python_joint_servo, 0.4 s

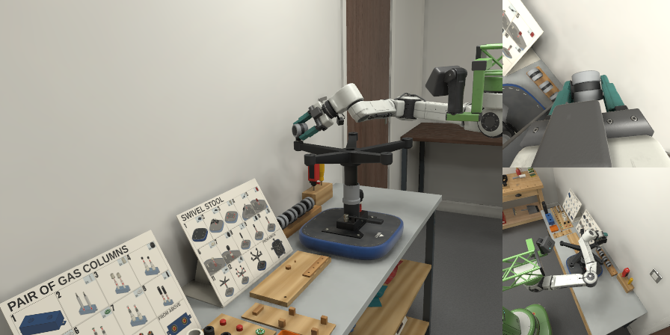R joints 27 92 -84 108 41 -74 15, 980 221 414, 80 22 -56, 60 -41 69, 54. Torso joints 401. Base. Camera 181 1740 729, 55 -80 -25, -83 -55 -6
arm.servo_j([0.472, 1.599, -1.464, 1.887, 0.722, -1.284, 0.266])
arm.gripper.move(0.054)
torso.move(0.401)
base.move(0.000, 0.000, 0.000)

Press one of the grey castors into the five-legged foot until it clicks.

arm.servo_j([0.460, 1.612, -1.473, 1.840, 0.780, -1.261, 0.246])
arm.gripper.move(0.044)
torso.move(0.400)
